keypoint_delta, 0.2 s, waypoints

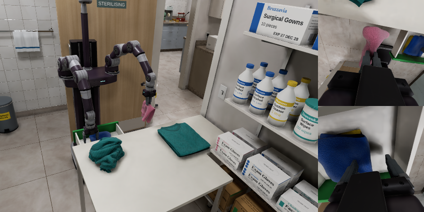R -407 1081 1328, -1 100 0, -84 -1 -54, 83. L 1 835 1535, 0 100 1, -87 0 -50, 11. Base. Camera 1815, 5 48 87, 99 -10 0

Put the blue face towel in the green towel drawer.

R499484499511498506492500494 L500500500509500506491500496 B500500500
